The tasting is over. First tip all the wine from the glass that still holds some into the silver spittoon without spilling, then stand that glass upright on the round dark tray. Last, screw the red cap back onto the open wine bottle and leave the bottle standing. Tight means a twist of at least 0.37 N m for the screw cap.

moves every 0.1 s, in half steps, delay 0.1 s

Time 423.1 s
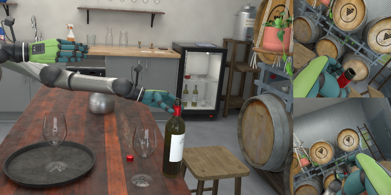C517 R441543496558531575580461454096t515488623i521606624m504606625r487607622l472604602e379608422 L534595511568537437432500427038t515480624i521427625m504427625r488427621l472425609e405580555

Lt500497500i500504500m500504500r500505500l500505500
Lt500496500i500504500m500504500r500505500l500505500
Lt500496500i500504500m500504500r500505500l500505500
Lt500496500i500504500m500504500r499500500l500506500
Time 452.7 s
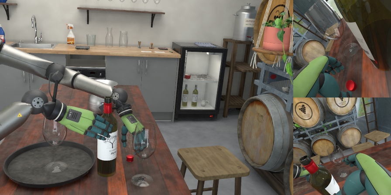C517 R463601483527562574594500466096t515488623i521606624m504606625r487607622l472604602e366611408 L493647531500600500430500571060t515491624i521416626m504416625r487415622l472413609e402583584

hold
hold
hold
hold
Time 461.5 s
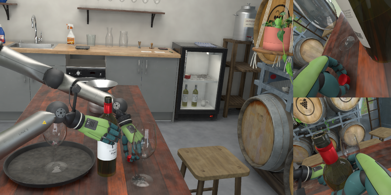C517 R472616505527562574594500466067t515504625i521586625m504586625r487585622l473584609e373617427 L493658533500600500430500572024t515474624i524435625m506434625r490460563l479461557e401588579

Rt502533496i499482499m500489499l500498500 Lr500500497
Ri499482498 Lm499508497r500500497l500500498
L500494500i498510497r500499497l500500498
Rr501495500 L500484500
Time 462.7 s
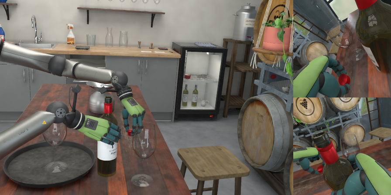C517 R472616505527562574594500466066t516504625i521585625m504586625r488585622l473582609e373617427 L492626534500600500430500571024t516474624i524436625m506434625r490458556l478459551e402576591

Rt500533495 L496412500500482500500
L495420498500474500500
L493426495500468500500e503456514
L492430493500464500500
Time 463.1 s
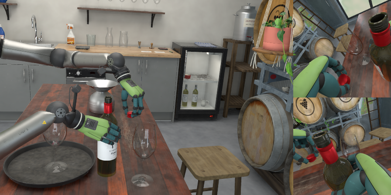C517 R472616505527562574594500466066t515504624i521585625m504586625r488585622l473582609e373617427 L491604534500600500417500556024t516474624i524436626m506434625r490458556l478458551e403565597

L491436491501464502500
L493442490499464503500
L491450487500462500500
L491458487500462500500
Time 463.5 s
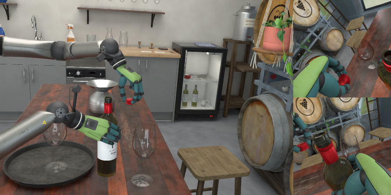C517 R472616505527562574594500466066t515504624i521585625m504586625r488585622l473582609e373617427 L490593532500600500406500534024t516474624i524436626m506434625r490458556l478458551e404559597

L491460482500462500500
L491464482501462502500
L492468484501464502500
L492468484500464500500e511470468
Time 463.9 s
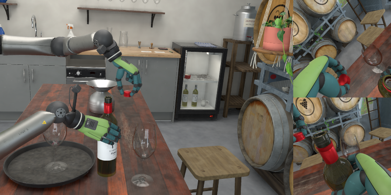C517 R472616505527562574594500466066t515504624i521585625m504586625r488585622l473582609e373617427 L487584528500600500400500505024t516474624i524436626m506434625r490458556l478458551e406553593

L493466481500462500500e510468466
L491466482501462502500
L491470482501464502500
L491474482500464500500
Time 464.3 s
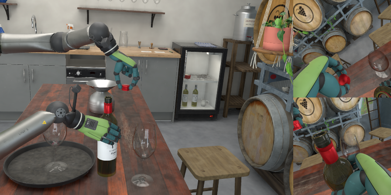C517 R472616506527562574594500466066t515504624i521585625m504586625r488585622l473582609e373617427 L485576524500600500404500473024t516474624i524436626m506434625r490458556l478458551e408546583

L488482481500464500500
L488486481501462502500
L488494481501462502500
L487500482501462502500
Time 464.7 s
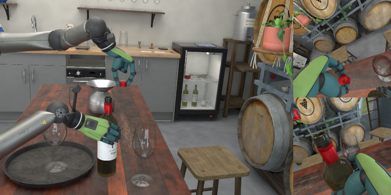C517 R472616505527562574594500466066t515504624i521585625m504586625r488585622l473582609e373617427 L483573520500600499413499450024t516474624i524436626m506434625r490458556l478458551e409544576

L487502482502462499500
L486504480502464499500
L486504480501464502500e499484453
L487504482501462502500e496470453
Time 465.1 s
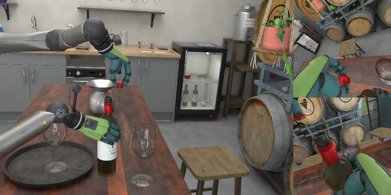C517 R472616506527562574594500466066t515504624i521585625m504586625r488585622l473582609e373617427 L480573516500600500431500428024t516474624i524436626m506434625r490458556l478458551e410543566

L486504480501462502500e494468452
L486504480501464502500e493472450
L486504480500464500500e491480446
L487504482500462500500
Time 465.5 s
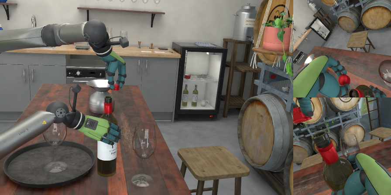C517 R472616505527562574594500466066t515504624i521585625m504586625r488585622l473582609e373617427 L477574512500600500455500411024t516474624i524436626m506434625r490458556l478458551e409537555

L487506482501464502500
L486508480501468502500e487494446
L487510482500476500500e487488457
L489508487500482500500e489492470
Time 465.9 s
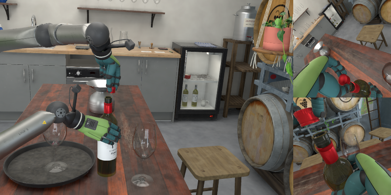C517 R472616505527562574594500466066t515504624i521585625m504586625r488585622l473582609e373617427 L474575508500600500479500402024t516474624i524436626m506434625r490458556l478458551e407536542

L493510490500488500500e494498479
L494508492
L496506496t501479494i498512496r500499500
hold
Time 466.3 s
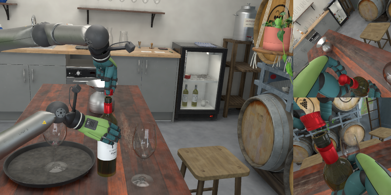C517 R472616505527562574594500466066t515504624i521585625m504586625r488585622l473582609e373617427 L472577506501600500486500401024t516474624i524436626m506434625r490458556l478458551e405535538

hold
Ri498483498m501490498
hold
L501502502
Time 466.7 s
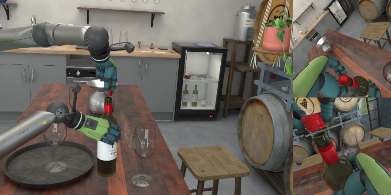C517 R472616506527562574594500466066t515504624i521585625m504586625r488585622l473582609e373617427 L472577506500600500486500401024t515474624i524436626m506434625r490457556l478458551e405535538

L502508504
L501510502t502478494i498512496
L500508500
L500504500
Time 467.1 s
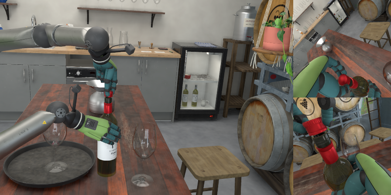C517 R472616506527562574594500466066t515504624i521585625m504586625r488585622l473582609e373617427 L472579507500600500486500401024t515474624i524436626m506434625r490457556l478458551e406536539

hold
hold
hold
L500502500
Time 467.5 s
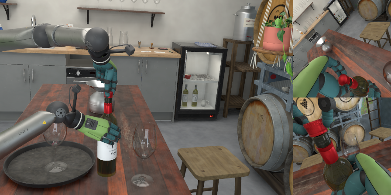C517 R472616506527562574594500466066t515504624i521585625m504586625r488585622l473582609e373617427 L472579507500600500486500401024t515474624i524436626m506434625r490457556l478458551e406536539

L500506500
L500508500
L500506500
L500506500
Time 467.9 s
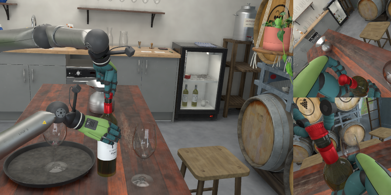C517 R472616506527562574594500466066t515504624i521585625m504586625r488585622l473582609e373617427 L472580507500600500486500401024t515474624i524436626m506434625r490457556l478458551e406537539

L500508500
L500508500
L500508500
L500508500
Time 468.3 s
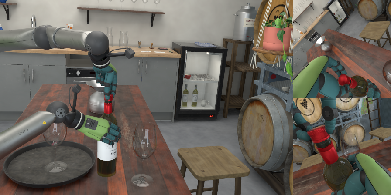C517 R472616506527562574594500466066t515504624i521585625m504586625r488585622l473582609e373617427 L472582507500600500486500401024t515474624i524436626m506434625r490457556l478458551e406537539

L500508500t503478493
L500508500
L500508500
L500508500
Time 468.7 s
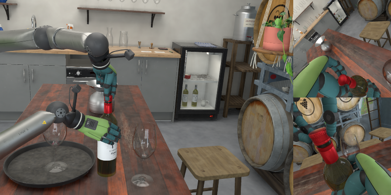C517 R472616506527562574594500466066t515504624i521585625m504586625r488585622l473582609e373617427 L472583507501600500486500401024t514474624i523437625m506435625r490457556l478458551e406538540

hold
L502506499
L500504500
hold
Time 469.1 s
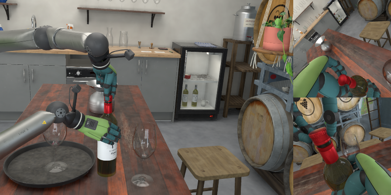C517 R472616506527562574594500466066t515504624i521585625m504586625r488585622l473582609e373617427 L472583507501600500486500401024t514474624i523437625m506435625r490457556l478458551e406538540

L501504502
L503502501
L504502500
L502502499t504477493
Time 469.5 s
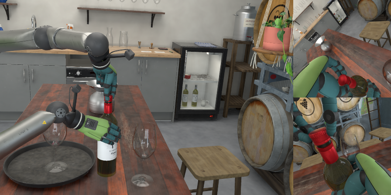C517 R472616506527562574594500466066t515504624i521585625m504586625r488585622l473582609e373617427 L472583507500600500486500401024t514474624i523437625m506435625r490457556l478458551e406538540

L499500498
L500502500
L502506499
hold
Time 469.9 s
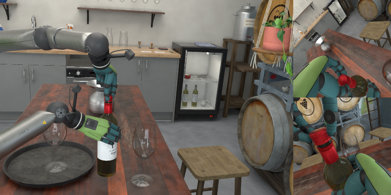C517 R472616505527562574594500466066t515505624i520585625m504586625r488585622l473582609e373617427 L472583507500600500486500401024t515474624i523437625m506435625r490457556l478458551e406538539

L500506500
L500506500
L499504498
L498504496
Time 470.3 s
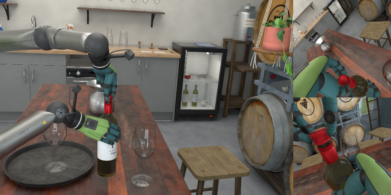C517 R472616505527562574594500466066t515505624i520585625m504586625r488585622l473582609e373617427 L472583507501600500486500401024t515474624i523437625m506435625r490457556l478458551e406538539

hold
L496502502
hold
hold
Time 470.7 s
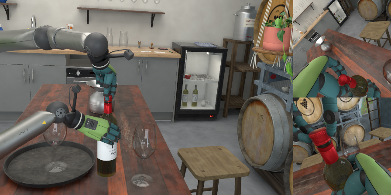C517 R472616506527562574594500466066t515504624i520585625m504586625r488585622l473582609e373617427 L472583507501600500486500401024t515474624i524436625m506435625r490457556l478458551e406538540

L500500500
L501500502
L499504503
L499506503
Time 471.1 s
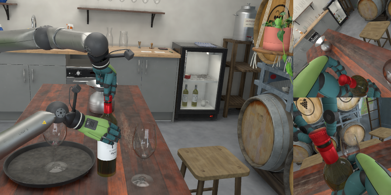C517 R472616506527562574594500466066t515504624i520585625m504586625r488585622l473582609e373617427 L472583507500600500486500401024t515474624i524436625m506435625r490457556l478458551e406538540

L499506503
L501508502
L502506504
L502504504
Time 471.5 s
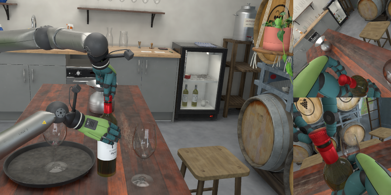C517 R472616506527562574594500466066t515504624i520585625m504586625r488585622l473582609e373617427 L472583507501600500486500401024t516475624i524437625m506435624r490457556l478458551e407538541

L501504502
L502506499
hold
L501508502
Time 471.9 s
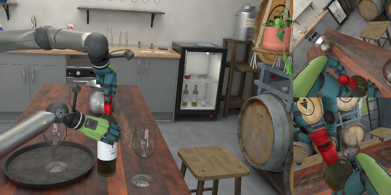C517 R472616506527562574594500466066t515504624i520585625m504586625r488585622l473582609e373617427 L472583507500600500486500401024t515474624i524437625m506435624r490457556l478458551e406538540

hold
L504506503
L505504502
L503506501
